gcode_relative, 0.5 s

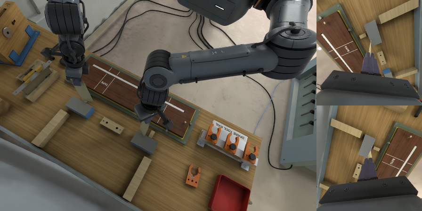R 593 -283 212, 19 -14 -97, -79 -60 -7, 0. L 568 46 213, 7 -2 -100, 87 -48 7, 0. Base. Camera 760 138 812, -41 -13 -90, -52 85 11

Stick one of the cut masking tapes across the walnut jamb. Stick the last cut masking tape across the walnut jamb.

T1 G91 G1 X-18.9 Y-5.5 Z-3.8 A1.7 B-0.8 C-20.0 S0.0
T2 G91 G1 X-18.2 Y3.0 Z-3.5 A-1.0 B-0.8 C19.9 S0.0
